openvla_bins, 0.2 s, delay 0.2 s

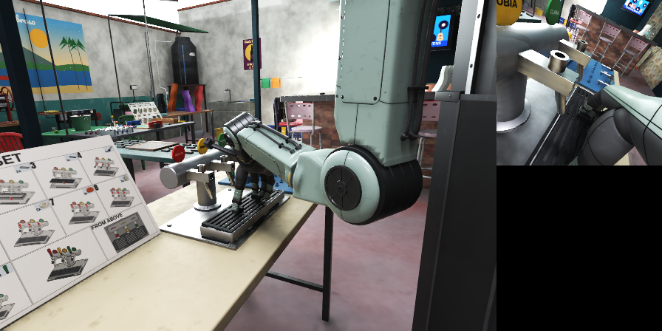R -3 99 853, -14 93 35, 49 -25 84, 115, tips 20 -10 148, 27 126 149, 5 126 150, -16 118 145. Base. Camera 1149, -4 -97 -25

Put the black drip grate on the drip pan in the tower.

128 129 128 127 130 124 226 128 128 128 128 128 128 128 128 128 128 128 128 128 128 128
